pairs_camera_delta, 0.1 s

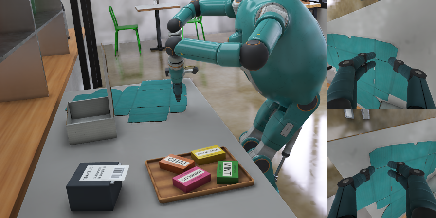R 66 -186 1847, 5 100 -8, -8 -8 -99, 28, tips 0 -24 145, 12 22 146, -12 22 146. L 59 -59 1499, 8 71 70, 0 70 -71, 28, tips 0 24 145, 12 -21 146, -12 -21 146. Base. Camera 550, -8 -93 -35

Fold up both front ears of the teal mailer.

R: position x=+1 y=+7 z=+2 grip=+1 thumb thumb_x=+0 thumb_y=+0 thumb_z=+0 index index_x=+0 index_y=+1 index_z=+0 middle middle_x=+0 middle_y=+1 middle_z=+0 | L: position x=-3 y=+11 z=-3 rotation rx=+0.5 ry=+0.4 rz=+0.2 grip=+1 thumb thumb_x=+0 thumb_y=+0 thumb_z=+1 index index_x=+0 index_y=-1 index_z=+1 middle middle_x=+0 middle_y=-2 middle_z=+0 | base forward=+0 left=+0 turn_left=+0.0
